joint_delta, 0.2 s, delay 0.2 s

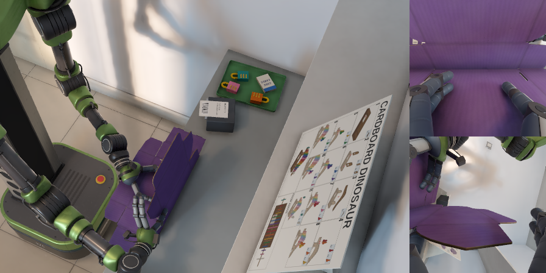R joints 13 34 61 68 -104 -115, 615 -126 943, -27 93 24, -32 -32 89, 126, tips 0 -94 133, 12 92 135, -12 92 134. L joints -30 -11 103 33 -19 60, 567 -6 797, 98 1 -21, -1 -100 -10, 87, tips 0 53 145, 12 -51 147, -12 -51 146. Torso joints 506. Base. Camera 998 -696 2471, -18 49 -85, 91 40 4

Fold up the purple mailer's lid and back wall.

R498416672448488585500t500499498i500500500m500501499 L500501494485495514499t500500500i500500500m500502500 B500500500
